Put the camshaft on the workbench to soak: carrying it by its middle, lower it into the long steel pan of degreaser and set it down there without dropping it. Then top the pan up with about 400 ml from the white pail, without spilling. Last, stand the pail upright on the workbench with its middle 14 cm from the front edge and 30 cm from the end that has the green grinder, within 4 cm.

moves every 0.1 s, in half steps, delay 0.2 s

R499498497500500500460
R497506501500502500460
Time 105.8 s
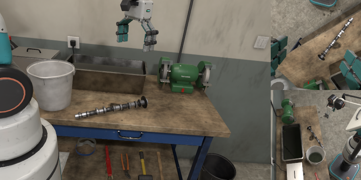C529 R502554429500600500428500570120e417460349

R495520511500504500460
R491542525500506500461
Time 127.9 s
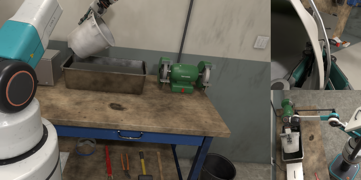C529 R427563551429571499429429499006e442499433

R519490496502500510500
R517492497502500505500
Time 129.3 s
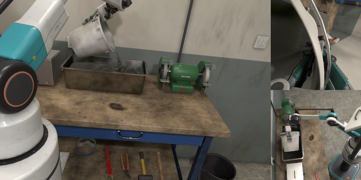C529 R433563551418558499442418499006e448505435

hold
hold
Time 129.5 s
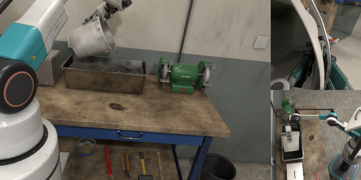C529 R432563550418557499443418500006e448505436

hold
hold
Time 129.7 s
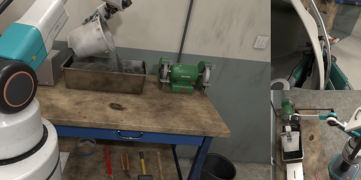C529 R433563551418558499442418499006e448505435

R502492496
R497490497501500494500
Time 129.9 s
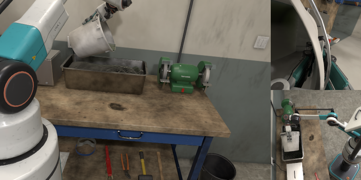C529 R432563551418558499442418499006e448505435

R491488496500500489500
R483486495500500485500
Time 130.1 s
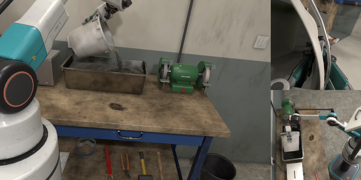C529 R432563551418557499443418499006e448505436

R480488496500500480500
R480490496502500477500
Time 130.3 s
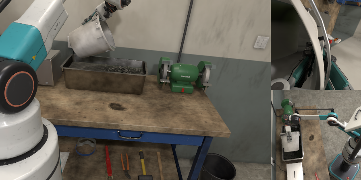C529 R431562551421561499439421499006e447503435

R482492496501500478500
R486490496500500485500
